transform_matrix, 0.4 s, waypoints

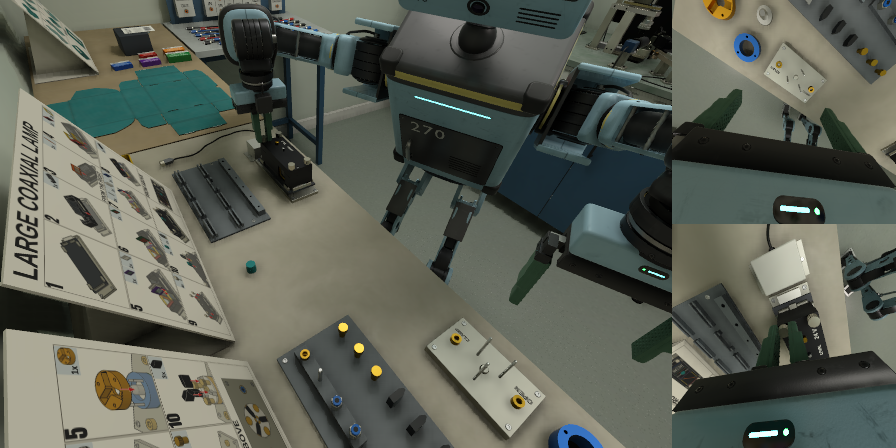R 391 -365 941, -1 0 -100, -85 53 1, 13. L 617 274 1048, 0 0 -100, 0 -100 0, 110. Base. Camera 912 133 1349, -63 -34 -70, -52 85 6
right matrix: -0.530 -0.848 -0.009 0.391 -0.848 0.530 -0.002 -0.365 0.006 0.006 -1.000 0.941; gripper: 0.013
left matrix: 1.000 0.002 0.001 0.617 0.002 -1.000 0.005 0.274 0.001 -0.005 -1.000 1.048; gripper: 0.110
base: 0.000 0.000 0.000

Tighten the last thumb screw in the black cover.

right matrix: -0.996 -0.084 -0.013 0.391 -0.084 0.996 -0.006 -0.365 0.013 -0.005 -1.000 0.941; gripper: 0.000
left matrix: 1.000 0.002 0.000 0.618 0.002 -1.000 -0.001 0.274 0.000 0.001 -1.000 1.048
